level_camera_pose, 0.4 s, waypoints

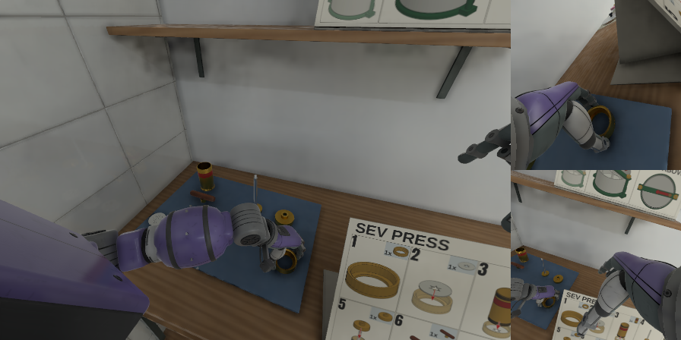R 256 147 176, -31 94 13, 38 0 92, 72, tips 15 -12 123, 15 106 124, 6 44 75, -10 40 66. L 83 547 321, 0 100 0, -89 0 -46, 61, tips 15 -9 124, 24 -85 125, 6 -84 125, -10 -40 66. Base. Camera 571, 0 59 80, 100 0 0
R564537294469594513538500592072t500500500i500500500m500500500r500500500 L521637330500600500411500454061t500500500i500500500m500500500r500500500 B500500500

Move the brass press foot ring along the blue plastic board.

L521636330500600500411500454044t502467494i499518498m499518496r500500495
